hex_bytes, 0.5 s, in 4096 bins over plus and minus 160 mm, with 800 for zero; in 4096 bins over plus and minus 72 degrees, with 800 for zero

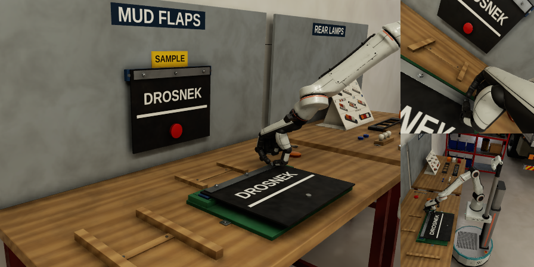R 263 417 1262, 0 100 1, -66 0 75, 3, tips 24 49 155, 25 84 157, 9 62 100, -14 58 88, -31 56 79. Base. Camera 460, 0 23 97, 100 -1 0

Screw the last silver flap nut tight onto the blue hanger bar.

7FA8077F77FE80C7BAFCA8007FD805800800800800800800800800800800800800800800800
